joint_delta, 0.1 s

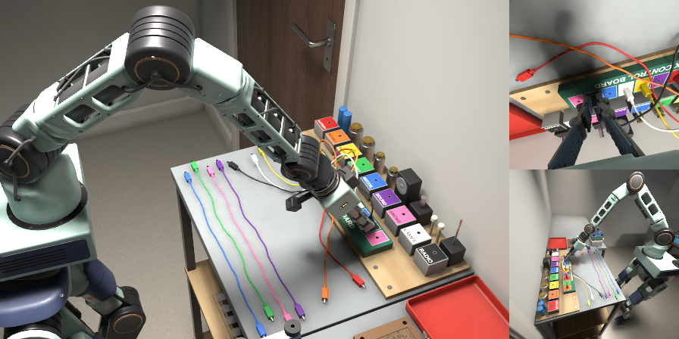R joints 36 45 23 106 9 0 -37, 646 -132 58, 57 6 -82, -9 100 1, 11. Torso joints 397. Base. Camera 159 -909 1009, 22 71 -67, 95 -30 0

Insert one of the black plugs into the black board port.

R500500500500500500500510
